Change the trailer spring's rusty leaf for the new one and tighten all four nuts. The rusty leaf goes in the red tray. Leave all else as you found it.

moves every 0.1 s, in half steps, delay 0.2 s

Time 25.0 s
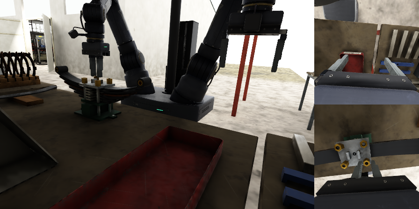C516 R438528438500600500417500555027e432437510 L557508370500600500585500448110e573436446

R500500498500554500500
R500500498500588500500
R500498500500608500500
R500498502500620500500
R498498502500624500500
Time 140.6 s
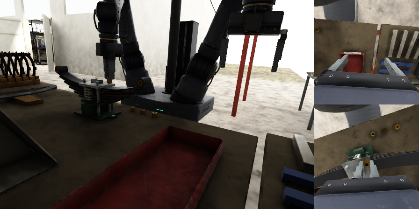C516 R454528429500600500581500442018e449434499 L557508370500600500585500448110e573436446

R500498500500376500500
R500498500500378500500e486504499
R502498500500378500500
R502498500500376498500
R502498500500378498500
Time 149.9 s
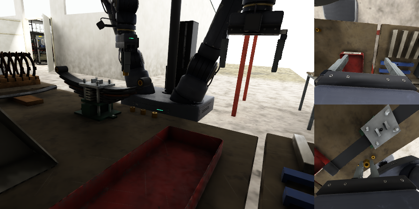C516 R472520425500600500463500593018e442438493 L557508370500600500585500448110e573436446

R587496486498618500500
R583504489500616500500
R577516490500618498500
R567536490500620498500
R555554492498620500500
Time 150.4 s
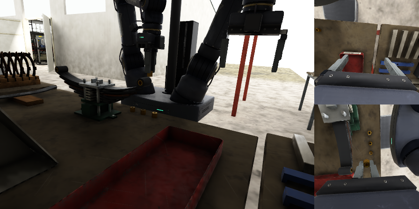C516 R495519421499600500561500579018e459437486 L557508370500600500585500448110e573436446

R540576495500616500500
R532592496500614500500
R522596498498602498500
R518590499498582500500
R510582500498552500500e548526475
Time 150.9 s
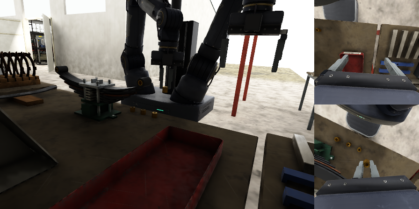C516 R508535418500600501599500488018e476441480 L557508370500600500585500448110e573436446

R504576501500524500500e536526473
R499560504500508498500
R498538502
R498524502
R500520502
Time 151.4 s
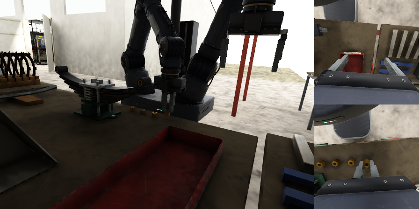C516 R511556418500600501586500449018e486447473 L557508370500600500585500448110e573436446

R500512502
R500504502498500500514
hold
hold
hold
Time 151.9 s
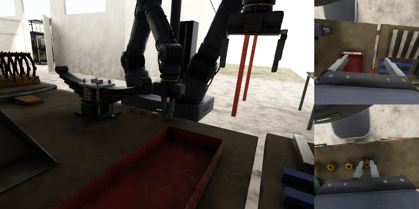C516 R511560418500600500586500449018e487449471 L557508370500600500585500448110e573436446

hold
hold
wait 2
R498480502500496500500
R498458502500490500540
R494430503500476500540
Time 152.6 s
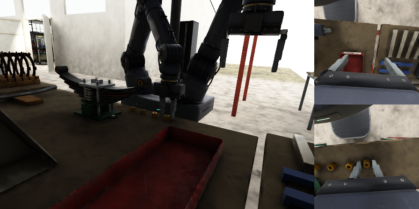C516 R511560418500600500586500449032e487449471 L557508370500600500585500448110e573436446

R487410504500462500540
R476388504500440500540
R467378508500424500540
R455380508500418502540
R441398511500422502533
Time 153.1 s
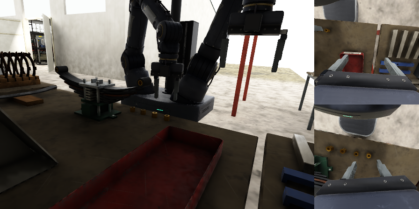C516 R508539418500600500598500481068e479442478 L557508370500600500585500448110e573436446

R417432513502430500500
R393468517502438500500
R373492519500444502500
R365502520500446502500
R360508521500448500500
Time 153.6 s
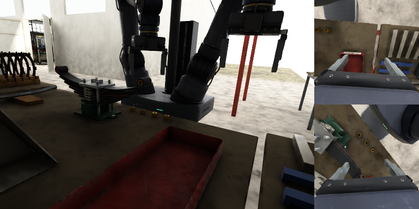C516 R488521421500600500591500542108e460436488 L557508370500600500585500448110e573436446

R363508520500450500500
R369506519500452500500
R385506518500456502500
R413508514500466502500
R441514511500478502500
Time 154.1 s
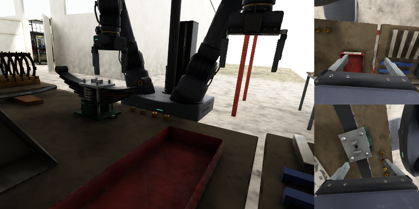C516 R453522426501600500564500577108e443436498 L557508370500600500585500448110e573436446

R469526506500488500500
R487540504
R496552503
R498554502
R500548502
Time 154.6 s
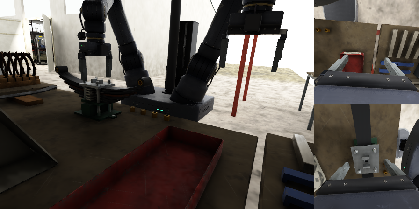C516 R442529428500600500552500586108e438437499 L557508370500600500585500448110e573436446

R500538502e505504481
R500522502
R500506502498500500471
hold
hold
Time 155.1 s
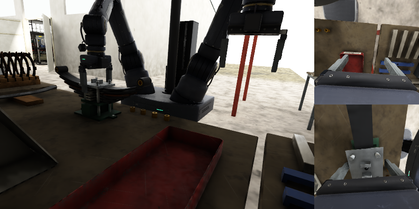C516 R442539427500600500552500586108e438439494 L557508370500600500585500448110e573436446

hold
hold
R501500504
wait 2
R500496502
R500492502
R500486502
R500476502
R500470502
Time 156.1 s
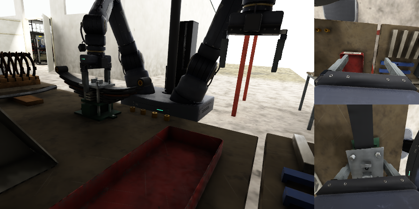C516 R442539427500600500552500586091e438439494 L557508370500600500585500448110e573436446

R500464500
R500466500
hold
R500464500
hold
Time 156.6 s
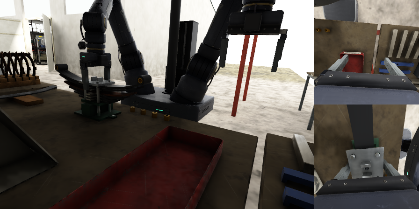C516 R442537427500600500552500586091e438438495 L556508370500600500585500448110e573436446

hold
R501472504
R500454502
R500432502
R500424500
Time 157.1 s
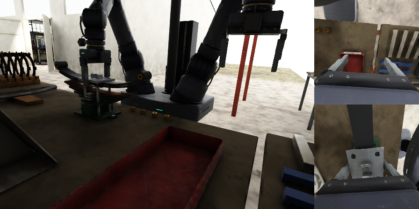C516 R442534427500600500552500586091e438438497 L556508370500600500585500448110e573436446

R494428491
R486440476500500500500
R473460454
R462476438
R453482421
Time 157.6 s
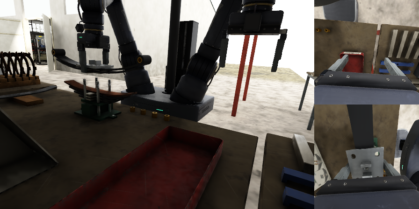C516 R441520425500600500551500586091e439437500 L556508370500600500585500448110e573436446

R450482415
R448484412
R451492417
R460510436
R474528456
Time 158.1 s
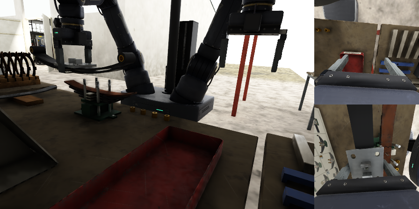C516 R429520406500600501551499586091e436444482 L556508370500600500585500448110e573436446

R486554476
R494570491
R498584500
R500580502
R500570502
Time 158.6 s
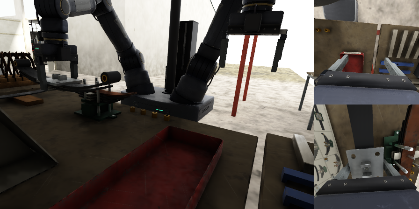C516 R423534395500600501551499586091e433453470 L556508370500600500585500448110e573436446

R500560502
R500540502
R501522504
R500508502
R502506502
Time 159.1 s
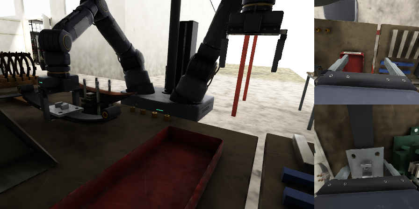C516 R423557395500600501552500586091e431460464 L556508370500600500585500448110e573436446

R502504502
R501502504
hold
R500502502500500500517
hold
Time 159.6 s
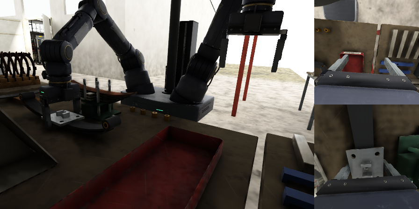C516 R423563395500600500552500586091e431463462 L556508370500600500585500448110e573436446

hold
hold
hold
hold
hold
